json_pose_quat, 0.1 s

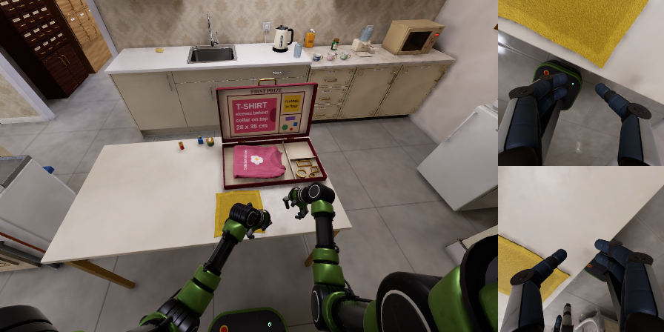R 536 -261 102, 2 2 -100, -75 -66 -3, 42, tips 0 -30 146, 12 28 147, -12 29 147. L 457 -82 98, 4 2 -100, 34 -94 -1, 42, tips 0 30 146, 12 -29 147, -12 -29 147. Base. Head -6 49. Camera 111 -9 937, 65 -6 -75, -10 -100 0
{"right": {"position": [0.536, -0.261, 0.102], "rotation": [0.015, -0.912, 0.410, -0.005], "gripper": 0.042, "thumb": [0.000, -0.030, 0.146], "index": [0.012, 0.028, 0.147], "middle": [-0.012, 0.029, 0.147]}, "left": {"position": [0.457, -0.082, 0.098], "rotation": [0.008, -0.984, -0.175, -0.021], "gripper": 0.042, "thumb": [0.000, 0.030, 0.146], "index": [0.012, -0.029, 0.147], "middle": [-0.012, -0.029, 0.147]}, "base": [0.000, 0.000, 0.000], "head": [-0.099, 0.851]}

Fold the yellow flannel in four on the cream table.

{"right": {"position": [0.531, -0.223, 0.099], "rotation": [0.009, -0.899, 0.438, -0.002], "index": [0.012, 0.029, 0.147]}, "left": {"position": [0.472, -0.038, 0.093], "rotation": [0.007, -0.965, -0.260, -0.014]}}
